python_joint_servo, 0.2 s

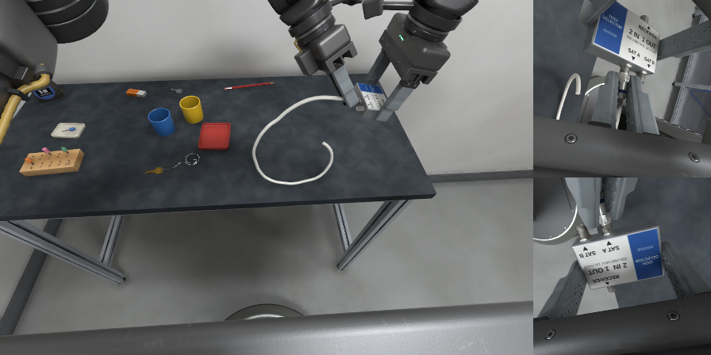R joints 127 38 -112 110 -70 32 75, 490 -227 1044, 0 21 -98, 100 0 0, 74. L joints 110 -5 -98 69 -50 46 -70, 486 -172 1052, -33 -54 -77, -88 -11 45, 10. Torso joints 659. Camera 122 -4 1343, 57 -3 -82, -6 -100 0
right.servo_j([2.223, 0.669, -1.948, 1.925, -1.214, 0.552, 1.306])
right.gripper.move(0.074)
left.servo_j([1.912, -0.096, -1.707, 1.206, -0.876, 0.805, -1.221])
left.gripper.move(0.010)
torso.move(0.659)

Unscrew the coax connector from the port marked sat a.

right.servo_j([2.222, 0.673, -1.947, 1.920, -1.214, 0.560, 1.304])
right.gripper.move(0.065)
left.servo_j([1.769, -0.162, -1.700, 0.896, -0.944, 1.196, -1.062])
left.gripper.move(0.000)
